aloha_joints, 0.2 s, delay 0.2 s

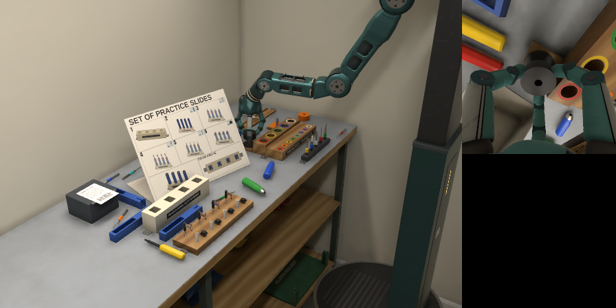R joints -15 22 71 -12 -53 -162, 562 110 63, 2 0 -100, -100 -1 -2, 43, tips 0 -30 152, 25 14 152, -26 15 152. Torso joints 845. Base. Camera -438 1646 922, 52 -72 -46, -82 -57 -2
[-0.262, 0.378, 1.242, -0.204, -0.929, -2.829, 0.29, 0.000, -0.030, 0.152, 0.025, 0.014, 0.152, -0.026, 0.015, 0.152, 0.845, 0.000, 0.000, 0.000]

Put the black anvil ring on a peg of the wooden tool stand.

[-0.263, 0.382, 1.195, -0.211, -0.888, -2.817, 0.19, 0.000, -0.005, 0.141, -0.002, -0.002, 0.137, 0.001, -0.004, 0.137, 0.845, 0.000, 0.000, -0.001]
